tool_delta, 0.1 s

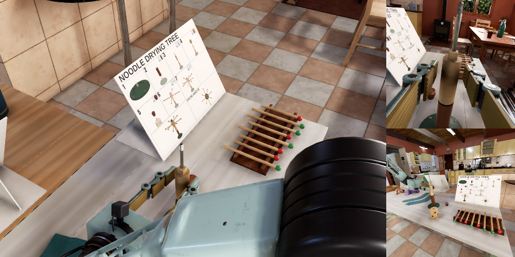R -29 667 548, 50 20 84, 86 0 -51, 52. Camera 856, 0 67 74, 100 0 0

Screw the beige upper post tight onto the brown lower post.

R504500502500472500500
